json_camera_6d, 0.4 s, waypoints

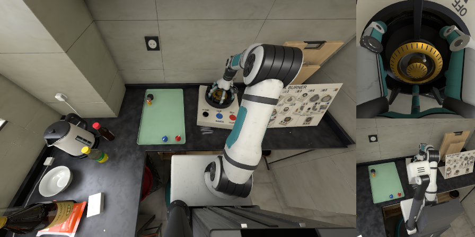R 310 -178 879, -1 52 85, -90 -37 21, 151, tips 0 -90 146, 77 -25 146, 47 65 146, -46 64 147, -76 -25 146. Base. Camera 759, 0 -53 -85
{"arm": {"position": [0.310, -0.178, 0.879], "rotation": [-0.429, 0.770, -0.473, -0.903, -0.372, 0.215], "gripper": 0.151, "thumb": [0.000, -0.090, 0.146], "index": [0.077, -0.025, 0.146], "middle": [0.047, 0.065, 0.146], "ring": [-0.046, 0.064, 0.147], "little": [-0.076, -0.025, 0.146]}, "base": [0.000, 0.000, 0.000]}

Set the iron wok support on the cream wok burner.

{"arm": {"position": [0.312, -0.184, 0.865], "rotation": [-0.429, 0.770, -0.473, -0.903, -0.370, 0.217], "gripper": 0.121, "thumb": [0.000, -0.078, 0.146], "index": [0.063, -0.021, 0.146], "middle": [0.036, 0.050, 0.146], "ring": [-0.037, 0.050, 0.147], "little": [-0.061, -0.020, 0.146]}, "base": [0.000, 0.000, 0.000]}
